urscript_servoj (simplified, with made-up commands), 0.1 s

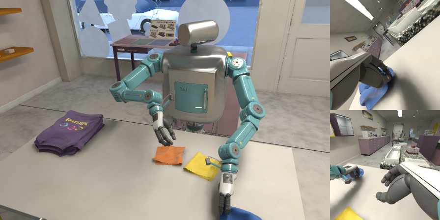R joints 78 28 -72 102 39 -57 94, 583 20 1002, 10 64 -76, 99 -7 7, 30, tips 15 25 124, 21 69 125, 4 70 125. L joints 67 25 -59 53 18 -39 50, 752 276 846, 33 5 -94, -94 -13 -33, 0, tips 17 -45 122, 24 -57 125, 4 -53 123. Torso joints 278. Base. Camera 1390 293 1618, -82 -30 -48, -33 94 -4
right: servoj([1.3638, 0.4854, -1.2580, 1.7849, 0.6754, -0.9905, 1.6440])
right: rq_move(176)
right: set_thumb([0.015, 0.025, 0.124])
right: set_index([0.021, 0.069, 0.125])
right: set_middle([0.004, 0.070, 0.125])
left: servoj([1.1612, 0.4347, -1.0234, 0.9168, 0.3096, -0.6807, 0.8701])
left: rq_move(255)
left: set_thumb([0.017, -0.045, 0.122])
left: set_index([0.024, -0.057, 0.125])
left: set_middle([0.004, -0.053, 0.123])
set_torso([0.278])
set_base([0.000, 0.000, 0.0000])

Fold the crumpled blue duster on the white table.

right: servoj([1.3633, 0.4848, -1.2579, 1.7851, 0.6736, -0.9920, 1.6451])
right: rq_move(175)
right: set_thumb([0.015, 0.024, 0.124])
left: servoj([1.1659, 0.4763, -1.0166, 0.9930, 0.3438, -0.7214, 0.8442])
left: set_thumb([0.019, -0.069, 0.108])
left: set_index([0.020, -0.037, 0.115])
left: set_middle([0.005, -0.048, 0.120])
